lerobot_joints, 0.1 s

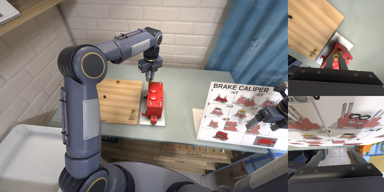R joints -32 18 -69 97 1 65 -42, 383 -420 967, 0 1 -100, 12 -99 -1, 92. L joints -19 42 2 65 -20 81 63, 556 88 991, 0 0 -100, 62 -78 0, 16. Torso joints 453. Base. Head 12 50. Camera 48 15 1462, 62 13 -77, 20 -98 0
{"right_j1.pos": -32.0, "right_j2.pos": 18.1, "right_j3.pos": -69.5, "right_j4.pos": 97.0, "right_j5.pos": 1.0, "right_j6.pos": 64.7, "right_j7.pos": -42.3, "right_grip.pos": 84, "left_j1.pos": -18.8, "left_j2.pos": 42.2, "left_j3.pos": 1.9, "left_j4.pos": 64.6, "left_j5.pos": -20.2, "left_j6.pos": 81.1, "left_j7.pos": 63.5, "left_grip.pos": 14, "t1.pos": 452.8, "forward.pos": 0.0, "left.pos": 0.0, "turn_left.pos": 0.0, "pan.pos": 11.6, "tilt.pos": 50.3}

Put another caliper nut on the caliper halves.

{"right_j1.pos": -31.9, "right_j2.pos": 18.2, "right_j3.pos": -69.4, "right_j4.pos": 97.0, "right_j5.pos": 1.0, "right_j6.pos": 64.8, "right_j7.pos": -42.3, "right_grip.pos": 84, "left_j1.pos": -23.9, "left_j2.pos": 46.0, "left_j3.pos": -1.6, "left_j4.pos": 56.9, "left_j5.pos": -17.2, "left_j6.pos": 85.4, "left_j7.pos": 82.4, "left_grip.pos": 0, "t1.pos": 452.7, "forward.pos": 0.0, "left.pos": 0.0, "turn_left.pos": 0.0, "pan.pos": 11.7, "tilt.pos": 50.3}
